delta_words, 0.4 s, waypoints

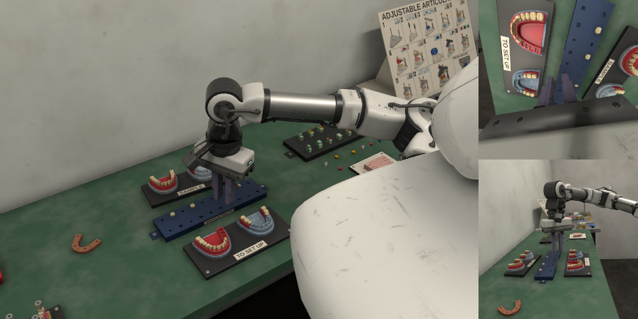R -38 626 720, -3 100 0, -86 -3 51, 16. Base. Camera 689, -1 60 80, 100 1 0

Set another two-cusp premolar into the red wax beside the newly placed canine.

R left 3 down 9 away 49 cw 17 tipright 1
